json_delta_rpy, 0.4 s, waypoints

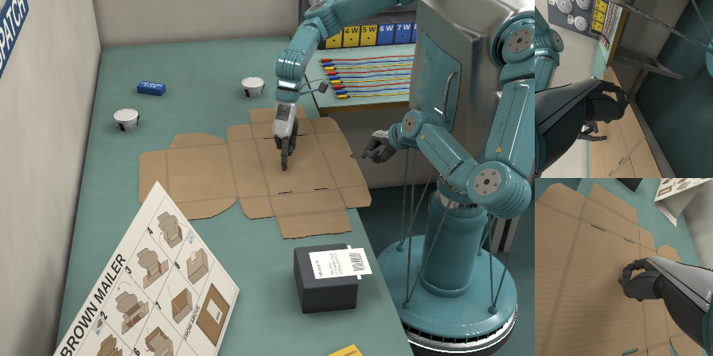R 488 -107 787, -15 -19 -97, 60 76 -24, 0, tips 33 78 94, 29 111 121, 6 40 64. L 320 37 791, 47 -5 -88, 8 100 -1, 0, tips 33 -78 94, 29 -110 122, 5 -41 64. Base. Camera 915 1273 1753, -21 -78 -59, -96 27 -1

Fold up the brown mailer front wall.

{"right": {"position": {"x": -2.1, "y": -2.8, "z": -7.3}, "rotation": {"roll": -1.8, "pitch": 1.4, "yaw": -0.3}, "thumb": {"thumb_x": 0.8, "thumb_y": 0.3, "thumb_z": 0.8}, "index": {"index_x": -0.1, "index_y": -2.9, "index_z": 0.9}, "middle": {"middle_x": 0.0, "middle_y": 0.0, "middle_z": -0.1}}, "left": {"position": {"x": 1.2, "y": -1.0, "z": -16.0}, "thumb": {"thumb_x": 0.0, "thumb_y": 0.1, "thumb_z": 0.0}, "index": {"index_x": -0.1, "index_y": 0.0, "index_z": 0.0}, "middle": {"middle_x": 0.0, "middle_y": 0.0, "middle_z": -0.1}}, "base": {"forward": 0.6, "left": -0.5, "turn_left": 0.0}}
